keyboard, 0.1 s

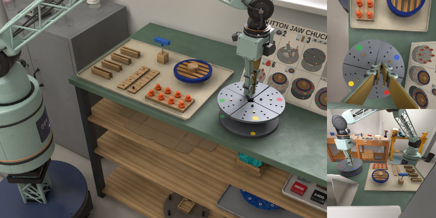R 296 906 1256, 0 100 0, 63 0 77, 8. Base. Camera 1025, -2 62 78, 100 4 0

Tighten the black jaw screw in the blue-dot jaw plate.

> x8
